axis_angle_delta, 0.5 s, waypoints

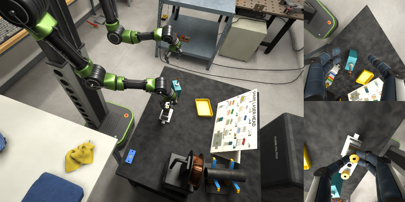R 600 -38 164, -2 -1 -100, -88 -48 3, 15, tips 0 -19 143, 12 13 145, -12 14 145. L 526 318 254, 0 0 -100, 74 67 0, 66, tips 0 42 145, 12 -41 147, -12 -41 147. Base. Camera 660 -607 1054, -16 54 -83, 94 33 4

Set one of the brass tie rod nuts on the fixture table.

right position: 0.0 0.1 0.0; rotation: 0.01 0.02 1.00 28.1; gripper: 0.0; thumb: 0.0 3.6 -2.1; index: 0.0 -3.0 -1.6; middle: 0.0 -2.8 -1.5
left position: 0.0 0.0 0.0; gripper: 6.6; thumb: 0.0 0.0 0.0; index: 0.0 -0.1 0.0; middle: 0.0 -0.1 0.0
base: 0.0 0.0 0.0
